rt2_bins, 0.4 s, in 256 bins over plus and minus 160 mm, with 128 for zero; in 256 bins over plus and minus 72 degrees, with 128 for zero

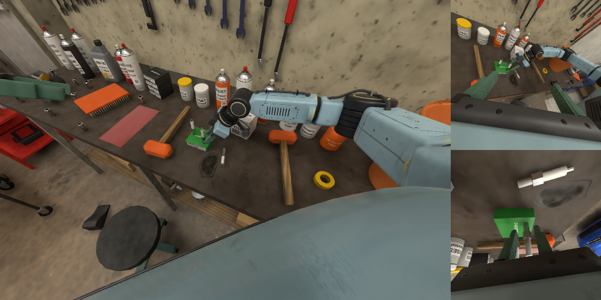R 513 -118 71, 28 47 -83, -88 47 -3, 33. L 449 163 377, 12 -87 -47, -87 -32 37, 110. Camera 90 -27 550, 56 -21 -80, -36 -93 0

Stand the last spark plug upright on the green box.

0 111 108 137 87 122 161 178 128 128 128 128 128 128 0
